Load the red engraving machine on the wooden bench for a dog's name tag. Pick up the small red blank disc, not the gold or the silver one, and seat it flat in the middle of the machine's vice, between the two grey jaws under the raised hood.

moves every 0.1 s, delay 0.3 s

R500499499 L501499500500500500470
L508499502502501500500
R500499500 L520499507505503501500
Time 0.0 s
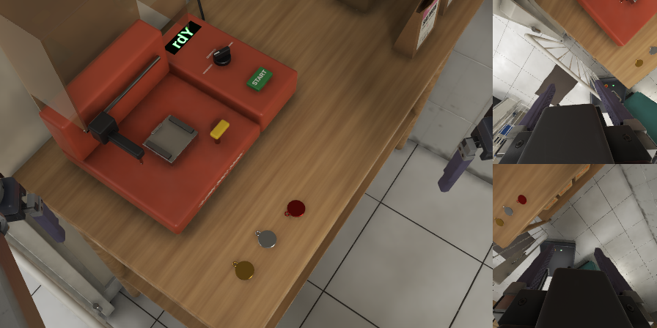C562 R574674331500600500599500517080e578611305 L420674308500600500599500517080e434611287

R501499500 L535498512509505501500
L547496516512507501500
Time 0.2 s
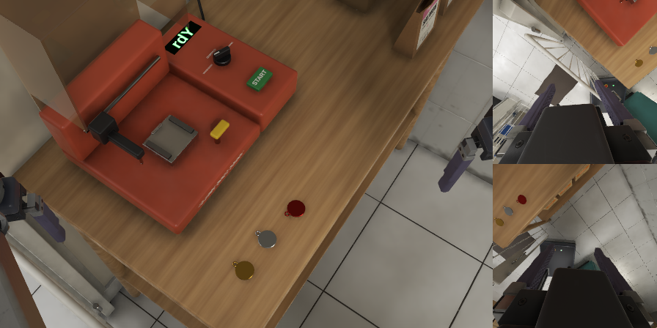C562 R574674331500600500599500517080e578611305 L420674309500600500599500517080e434611287

L553495518514508501500
L555493519515508501500
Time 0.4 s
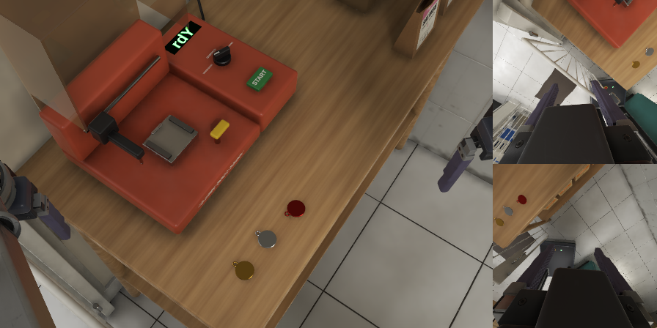C562 R574674331500600500599500517080e578611305 L425674310499600504599500514063e437611287

L555492520515508501500
L554490519515508500500
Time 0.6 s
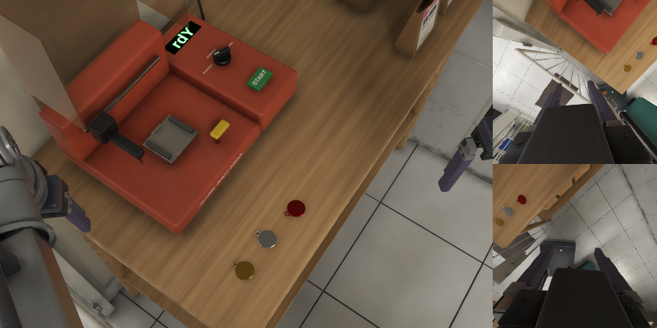C562 R575674331500600500599500517080e578611306 L434673314499599513600500509050e445611285

L556489520515508499500
L555487519515508499500
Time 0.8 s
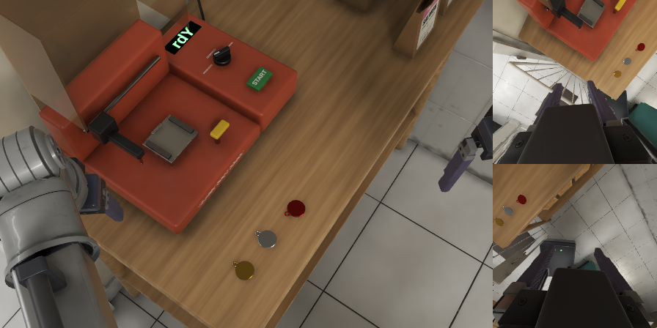C562 R575674331500600500599500517080e578611306 L445672318499597523600500504050e455611282

L555486519515508499500
L555484519515508498500
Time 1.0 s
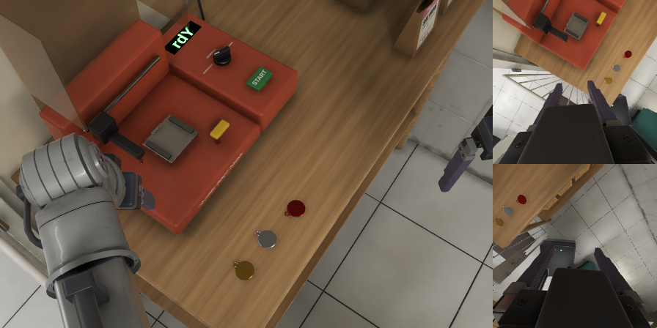C562 R575674331500600500599500517080e578611306 L456670322500595533600500498050e463611279

L553483519514508497500
L554482519515509497500
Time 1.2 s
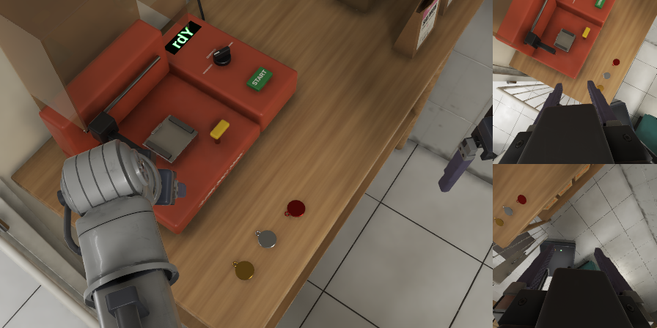C562 R575674331500600500599500517080e578611306 L467668326503591542600500493050e471611277

L554480519515509497500
L555479518515508497500
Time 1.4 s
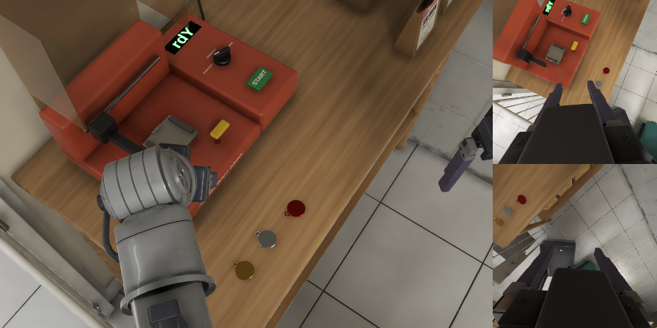C562 R575674331500600500599500517080e578611306 L478665330506586550599500488050e479611275

L554478518514508496500
L553477518514508496500
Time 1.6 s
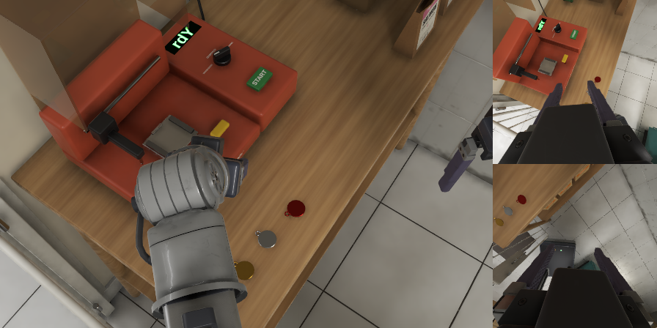C562 R575674331500600500599500517080e578611306 L488662334511581558598500482050e485611274

L547479516512508496500
L537482513510506496500
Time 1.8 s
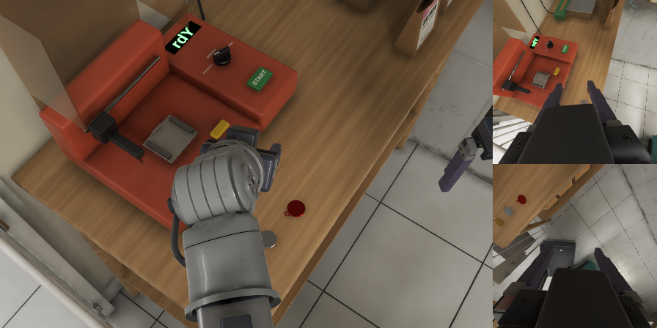C562 R575674331500600500599500517080e578611306 L499658338515575565597501477050e492611273

L522488508506503497500
L510493503503502499500
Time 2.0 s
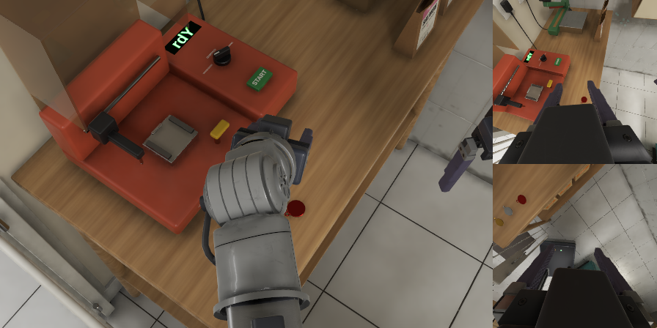C562 R575674331500600500599500517080e578611306 L509654342521568570596500471050e498611273

L502497500
hold
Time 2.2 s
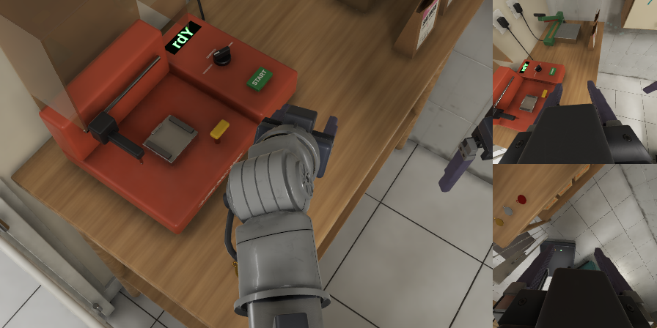C562 R575674331500600500599500517080e578611306 L516651344525563573595500468050e502611273

hold
hold
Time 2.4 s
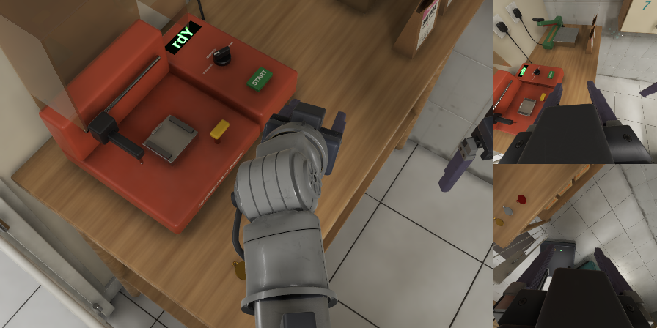C562 R575674331500600500599500517080e578611306 L518650345526562574594500467050e503611274

hold
hold
hold
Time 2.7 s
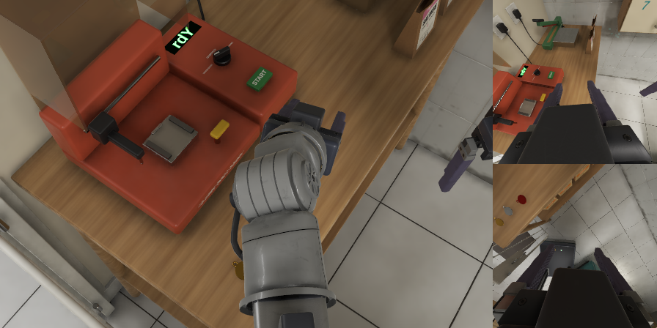C562 R575674331500600500599500517080e578611306 L517650345526562574594500467050e503611274

L500499499
R500501499 L500501499
R500506499e500507500 L500505499e500507499
R500511500e500512500 L500510499e500512499
R500516500e500517500 L500515499e500517499
R500520500e500520500 L500520500e500520500
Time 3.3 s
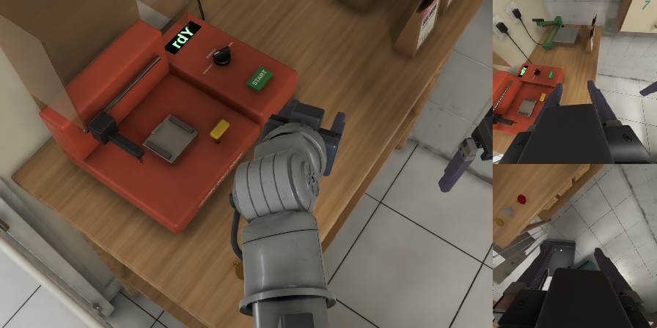C562 R575674331500600500599500517080e578611305 L517650345526562574594500467050e503611273

R500524499e500523500 L500524500e500523501
R500528499e500524500 L500527500e501524502
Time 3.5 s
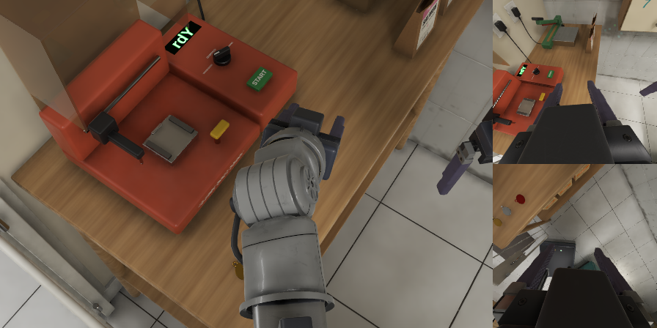C562 R575677331500600500599500517080e578613305 L517653345526562574594500467050e503613273

R500529500e500524500 L500529499e501524502
R500529500e500524500 L500528499e501524502
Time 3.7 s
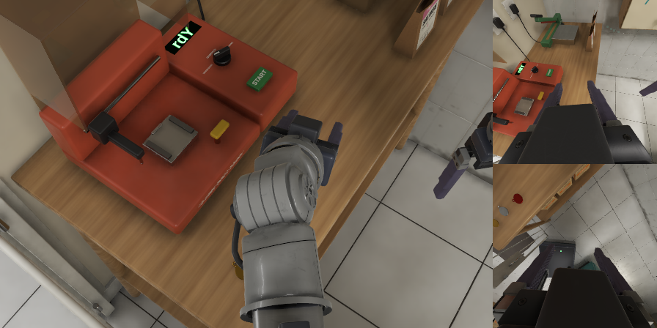C562 R575681331500600500599500517080e578617306 L517657345526562574594500467050e503617273

R500530500e500524500 L500527499e500524501
R500529499e500524499 L500526500e500524500
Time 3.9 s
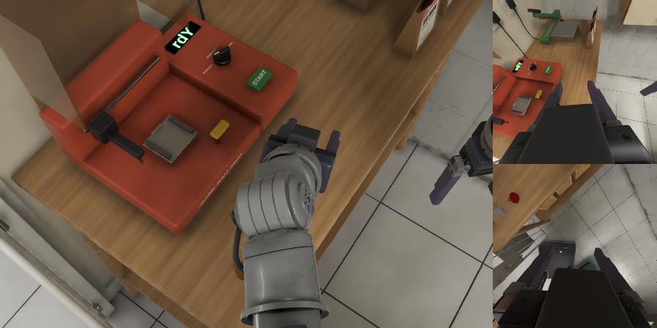C562 R575686331500600500599500517080e578622305 L517663345526563573594500467050e503622274

R500530499e500524500 L500527500e500524501
R500530499e500524500 L500526500e500524501
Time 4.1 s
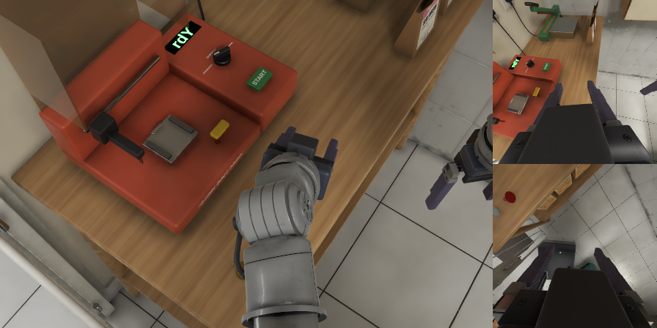C562 R575691331500600500599500517080e578627306 L517668345526563573594500467050e503627274

R499530500e500524500 L500526499e500524500
R499530500e500524500 L500526499e500524500
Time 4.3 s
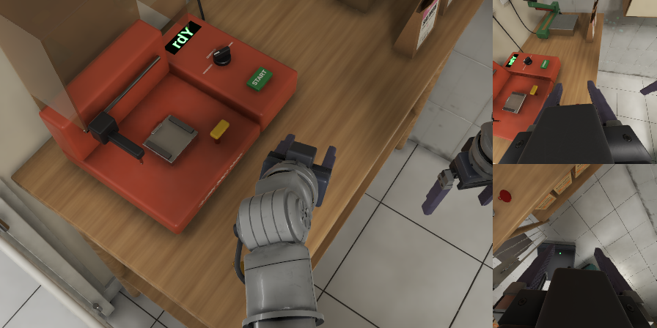C562 R575696331500600500599500517080e578632306 L517673345526564573594500467050e503632274

R500530500e500524500 L499526499e500524500
R500530499e500524500 L499526500e500524500
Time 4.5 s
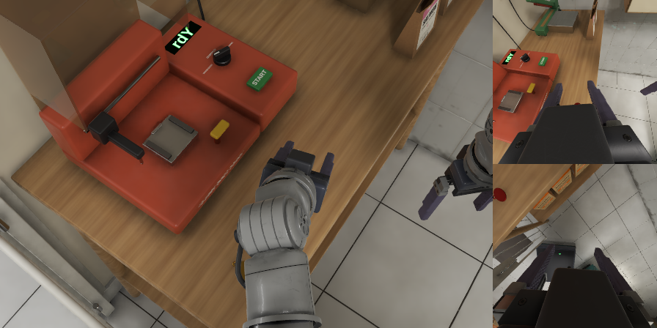C562 R575701331500600500599500517080e578637305 L517678345526564573594500467050e503637274

R500530499e500524500 L500526500e500524500
R500530499e500524500 L500526500e501524500
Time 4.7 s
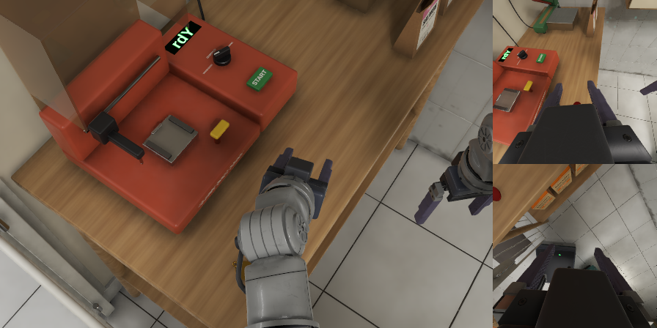C562 R575706331500600500599500517080e578642306 L517683345526564573594500467050e503642274

R500530500e500524500 L500526499e501524500
R500530500e500524500 L500526499e500524500
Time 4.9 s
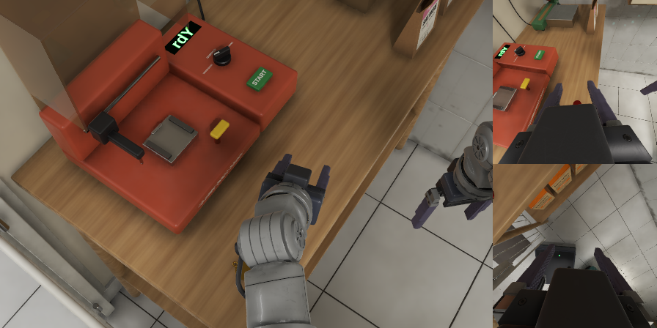C562 R575711331500600500599500517080e578647306 L517688345526564573594500467050e503647274

R500530500e500524500 L500527499e500524500
R500529499e500524500 L500525500e500524500
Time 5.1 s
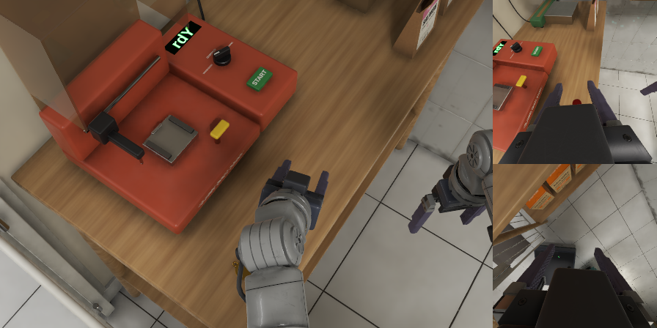C562 R575716331500600500599500517080e578652305 L517693345526564573594500467050e503652274

R500529499e500524500 L500525500e500524500
R500530500e500524500 L500526500e500524500
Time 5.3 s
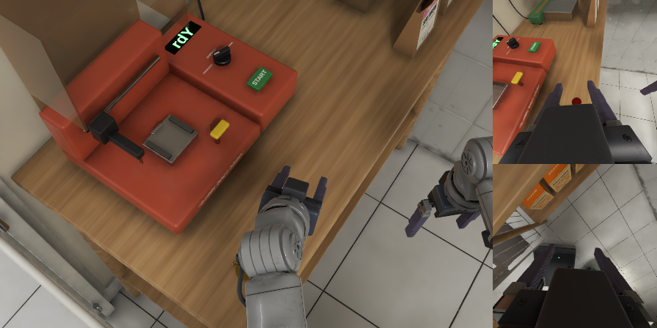C562 R575721331500600500599500517080e578657306 L517698345526563573594500467050e503657274

R500530500e500524500 L500527499e500524500
R500530500e500524500 L500527499e500524500
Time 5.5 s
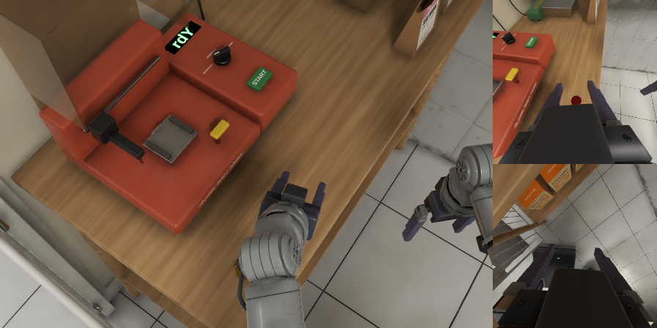C562 R575726331500600500599500517080e578662306 L517703345526563573594500467050e503662274

R500530499e500524500 L500526499e500524500
R500528499e500524500 L500524500e500524499
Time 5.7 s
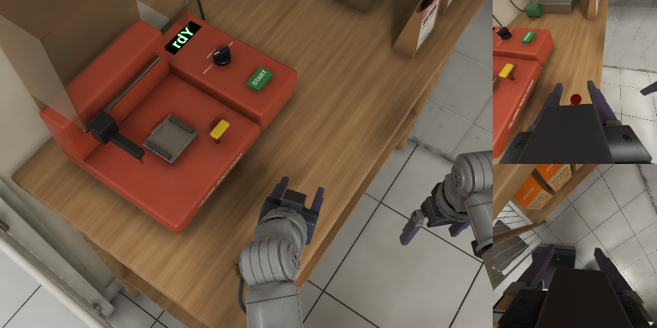C562 R575731331500600500599500517080e578667305 L517708345526563573594500467050e503667274

R500524500e500524500 L500520500e500524498
R500519500e500520500 L500516500e499520497
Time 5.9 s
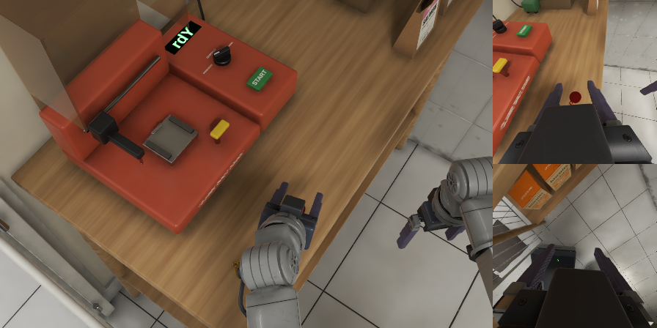C562 R575736331500600500599500517080e578672306 L517713345526564573594500467050e503672274

R500512500e500513500 L500511499e500513498
R500505499e500506500 Le500506499
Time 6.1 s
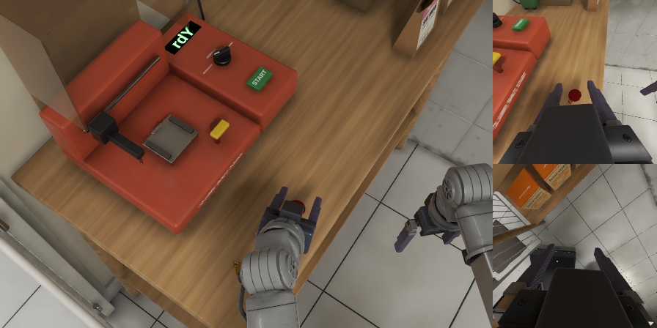C562 R575741331500600500599500517080e578677305 L517718345526563573594500467050e503677274

Re500502500
hold
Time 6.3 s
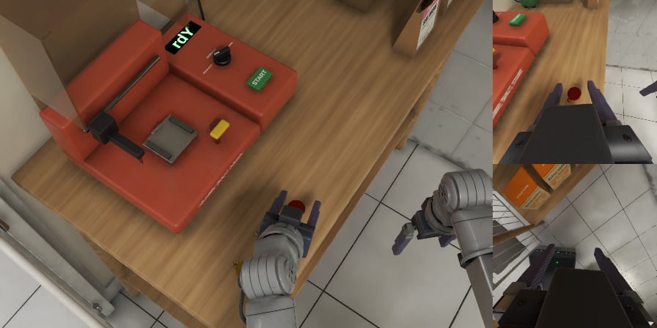C562 R575745331500600500599500517080e578681306 L517721345526562574594500467050e503681273

hold
hold
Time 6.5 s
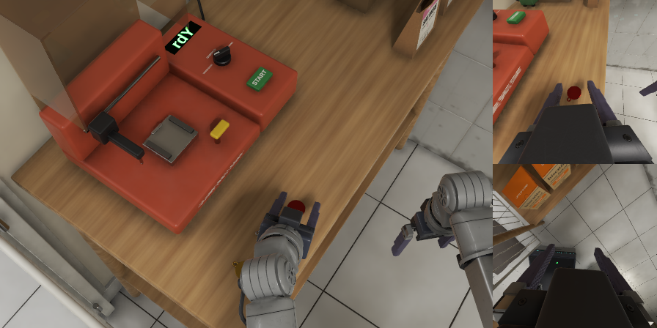C562 R575745331500600500599500517080e578683306 L517722345526562574594500467050e503683273

L499501500500499500500
L499503500498499500500
L499505500497499501500
L499505501496499501500
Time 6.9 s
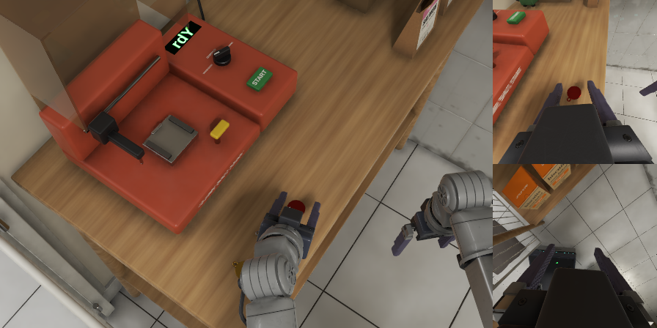C562 R575745331500600500599500517080e578683306 L517722345526562574594500467050e503683273

L499505501496499501500
L499505500496499501500
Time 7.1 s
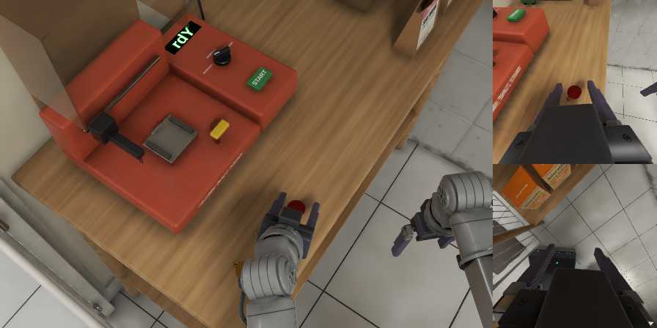C562 R575746331500600500599500517080e578683305 L517723345525563573595500468050e503683274

L499505500497499502500
L499505500497499502500
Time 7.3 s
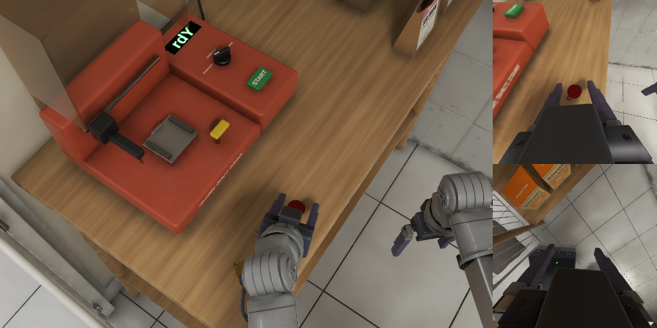C562 R575746331500600500599500517080e578683305 L517724345524565572595500468050e503683275

L500505500496500501500
L500505500496500501500
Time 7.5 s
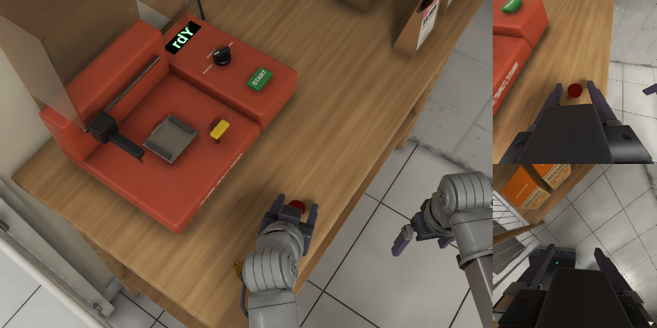C562 R575746331500600500599500517080e578683305 L517725345523567570595499469050e504683276

L500505500496500501500
L500505500496500501500
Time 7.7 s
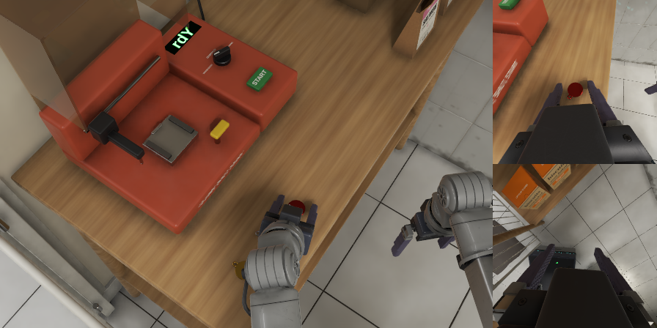C562 R575746331500600500599500517080e578683305 L517726345522569569595500469050e504683277

L500505499496500501500
L500499500500500500500
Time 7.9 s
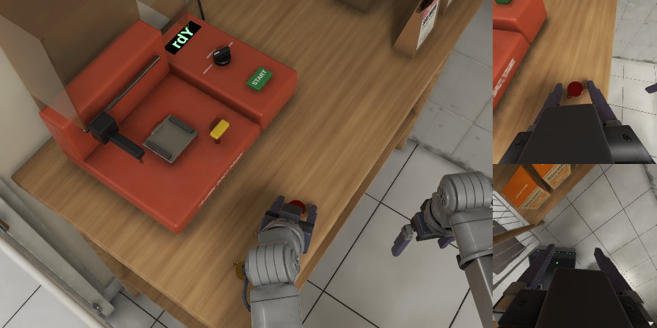C562 R575746331500600500599500517080e578683305 L517728345522571567595500469050e504683278

hold
hold
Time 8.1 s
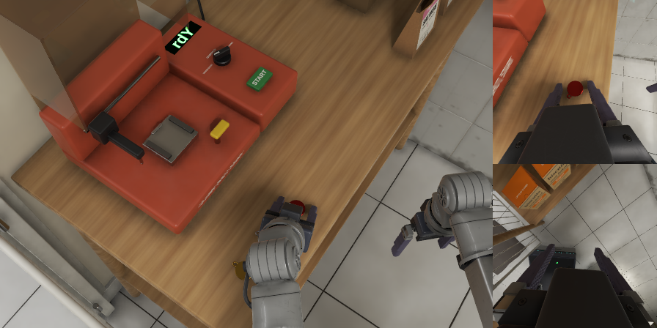C562 R575746330500600500599500517080e578683305 L517728345521572566595500469050e504683279

hold
hold
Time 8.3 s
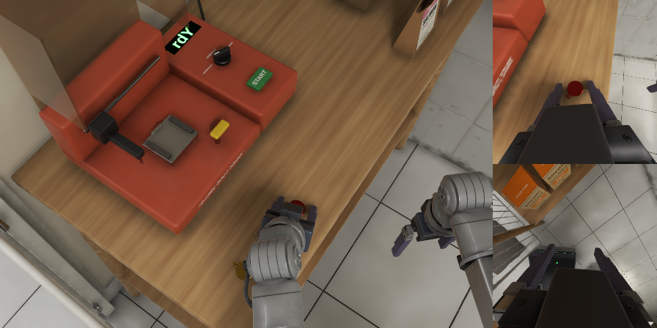C562 R575746330500600500599500517080e578683305 L517728345521572566595500469050e505683280

hold
L500499499500500500470
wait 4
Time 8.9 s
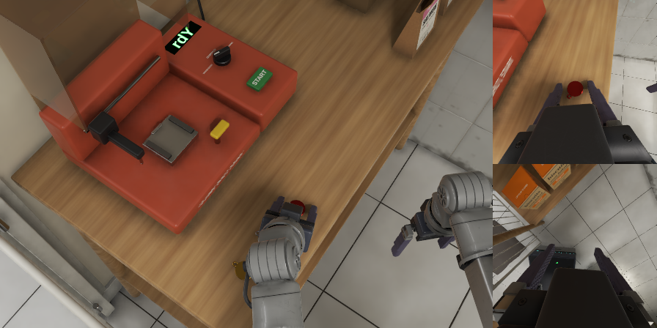C562 R575746331500600500599500517080e578683305 L517728345521572566595500469050e504683279

hold
hold
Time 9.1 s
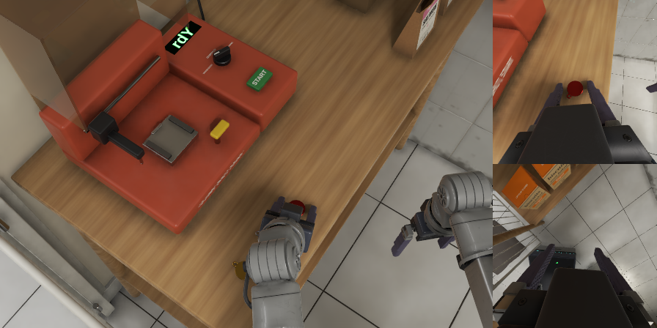C562 R575746331500600500599500517080e578683305 L517728345521572566595500469044e504683279

hold
hold
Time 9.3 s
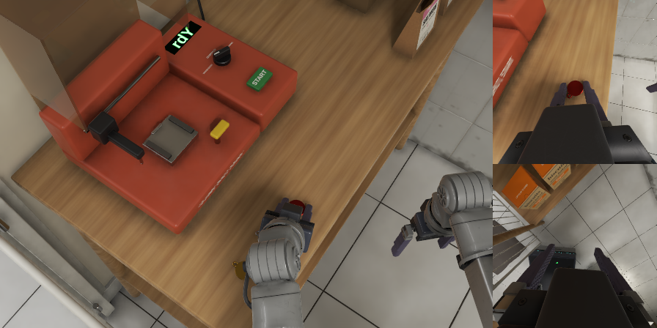C562 R575746331500600500599500517080e578683305 L517728345521572566595500469032e504683279

hold
R500498500 L500498500
R500493500e500494500 L500493500e500494500
R500485500e500486500 L500485500e500486500
R500476499e500480500 L500477499e499480499
